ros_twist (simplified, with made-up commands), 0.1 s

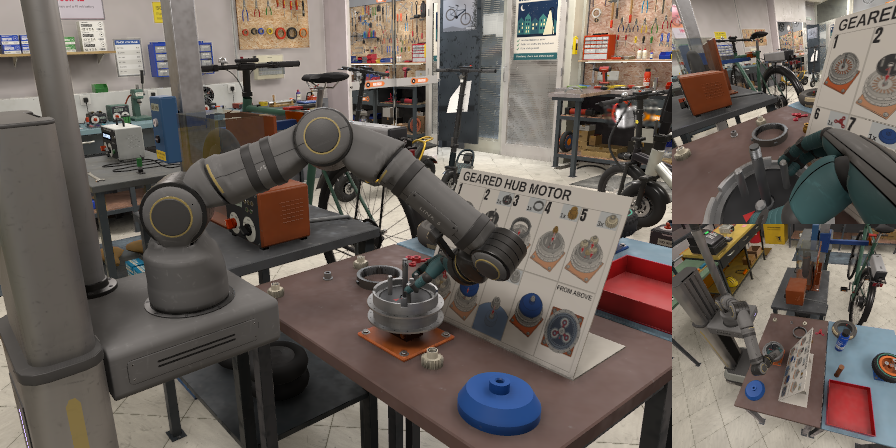R 410 -180 115, -40 67 -62, 86 52 0, 51, tips 13 7 105, 18 71 105, 3 71 105. Base. Camera -260 -860 520, 57 77 -29, 80 -60 -4

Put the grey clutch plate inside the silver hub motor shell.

twist: {linear: {x: 0.002, y: 0.000, z: 0.069}, angular: {x: 0.00, y: 0.00, z: 0.00}}
gripper: {position: 0.052}
thumb: {thumb_x: 0.000, thumb_y: -0.037, thumb_z: 0.000}
index: {index_x: -0.002, index_y: 0.027, index_z: 0.000}
middle: {middle_x: 0.000, middle_y: 0.015, middle_z: 0.000}
cmd_vel: {linear: {x: 0.000, y: 0.000}, angular: {z: 0.00}}
